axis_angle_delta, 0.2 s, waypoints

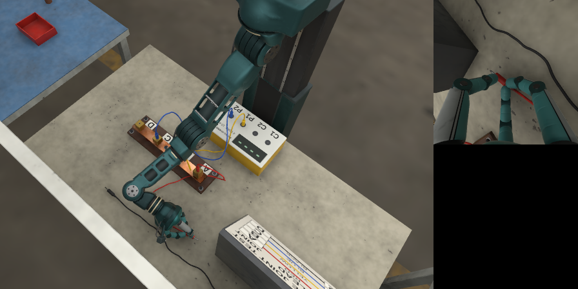R 522 141 30, -13 55 -83, 18 -81 -56, 13, tips 0 -25 152, 8 5 150, -9 5 150. Base. Camera 675 379 1228, -35 -30 -89, -70 72 4

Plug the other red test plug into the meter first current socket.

position: 0.0 0.0 1.7; rotation: 1.00 0.02 0.01 0.1; gripper: 0.0; thumb: 0.0 0.0 0.0; index: -1.1 -0.6 -0.8; middle: 1.1 -0.6 -0.8
base: 0.0 0.0 0.0
